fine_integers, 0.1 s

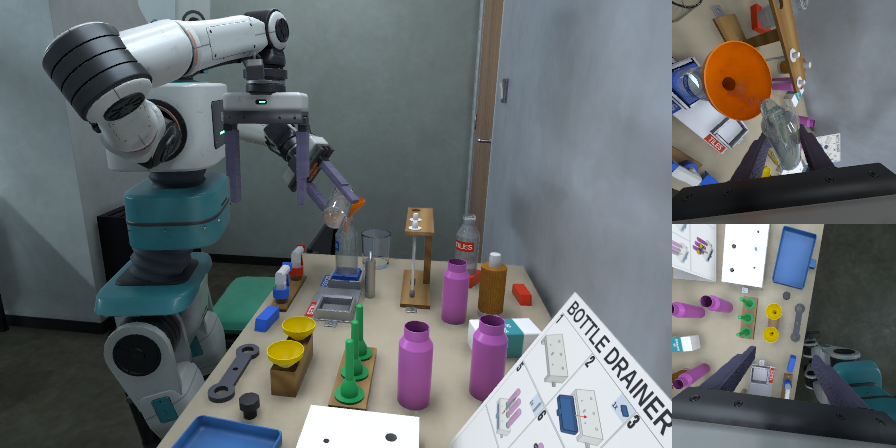R 267 -301 303, -2 -7 -100, -97 23 0, 103. L 410 -88 223, 55 -59 -59, 53 -30 79, 51. Base. Camera 337 -1082 483, 5 96 -28, 100 -6 -1
26665,-30089,30316,19112,-24238,662,10290,40950,-8779,22258,19815,9965,3122,5062,0,0,0

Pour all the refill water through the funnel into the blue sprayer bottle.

26671,-30091,30353,19114,-24238,672,10290,40961,-8763,22453,19666,10060,2844,4799,-4,-6,-1
